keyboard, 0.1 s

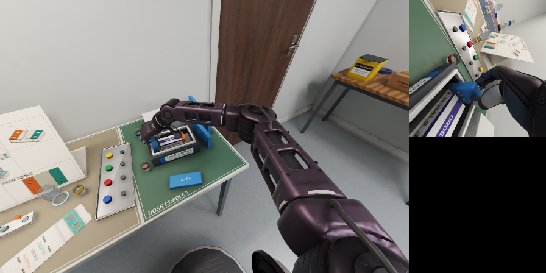R -218 451 412, -17 90 41, -91 2 -41, 15, tips 13 27 104, 20 55 105, 5 54 105, -8 35 47, -18 35 43. Base. Camera 550, 0 73 69, 100 0 0

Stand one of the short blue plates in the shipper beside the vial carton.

> f1 x15 thumb -2 0 0 index 0 -1 -1 middle 1 1 1 ring 0 1 -1
